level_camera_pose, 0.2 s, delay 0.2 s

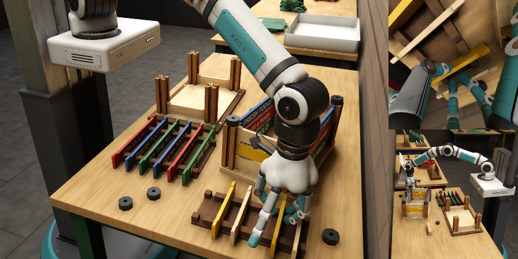R 181 500 514, 0 100 0, 93 0 -37, 20, tips 0 -18 147, 112 -36 129, 10 15 146, -11 15 146, -108 -35 133. Base. Camera 558, 0 51 86, 100 0 0
R545625378500600500593500463020t500500500i500500500m500500500r500500500l500500500 B500500500

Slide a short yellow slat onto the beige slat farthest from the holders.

R545630378500600500593500463009t500507500i500501501m497495500r504495500l496499496
